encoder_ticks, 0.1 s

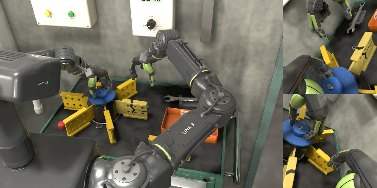R joints 93 38 -78 76 103 -69 -24, 585 -148 1104, 0 0 -100, 50 86 0, 71, tips 15 5 124, 24 90 125, 6 93 125, -10 40 66, -21 39 59. L joints 99 27 -91 98 74 -63 43, 525 6 1077, 0 0 -100, -83 56 0, 39, tips 15 -20 124, 24 -74 125, 6 -74 125, -10 -41 57, -21 -41 52. Torso joints 458. Base. Camera -324 -349 1762, 77 18 -62, 18 -98 -6
3102,2485,1161,2908,3215,1261,1780,71,15,5,124,24,90,125,6,93,125,-10,40,66,-21,39,59,3176,2361,1012,3168,2891,1332,2535,39,15,-20,124,24,-74,125,6,-74,125,-10,-41,57,-21,-41,52,458,0,0,2048

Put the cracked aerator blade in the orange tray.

3115,2510,1134,2995,3144,1305,1951,48,15,19,124,24,78,125,6,81,125,-10,40,65,-21,39,60,3203,2359,1013,3161,2921,1324,2526,24,16,-39,120,23,-64,123,6,-64,122,-11,-41,57,-21,-41,51,458,0,0,2048
